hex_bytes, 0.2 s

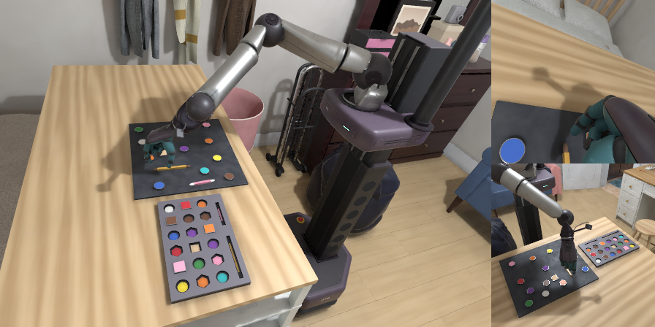R -185 632 715, -1 100 -8, -99 0 15, 29, tips 15 16 124, 15 77 125, 6 44 74, -10 41 65, -21 40 59. Base. Camera 1591, 9 64 76, 99 -14 0

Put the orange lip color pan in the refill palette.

6B698D8507F2790998B1F8008008008008008008008008008008008007F97F2808800800800
